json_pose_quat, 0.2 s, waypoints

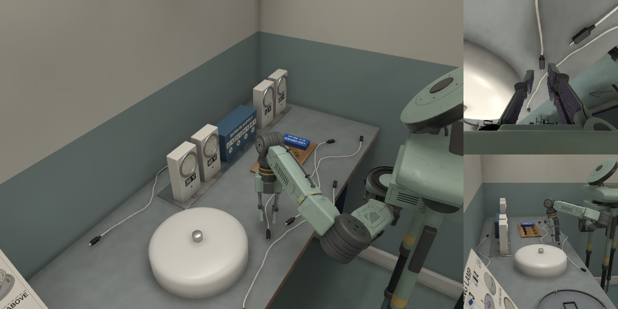R 549 190 77, -12 28 -95, -92 -39 0, 25. Base. Camera 219 994 976, 39 -70 -60, -88 -46 -4
{"arm": {"position": [0.549, 0.190, 0.077], "rotation": [0.086, -0.824, 0.546, 0.128], "gripper": 0.025}, "base": [0.000, 0.000, 0.000]}

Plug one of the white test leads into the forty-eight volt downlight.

{"arm": {"position": [0.544, 0.195, 0.073], "rotation": [0.083, -0.835, 0.528, 0.130]}}
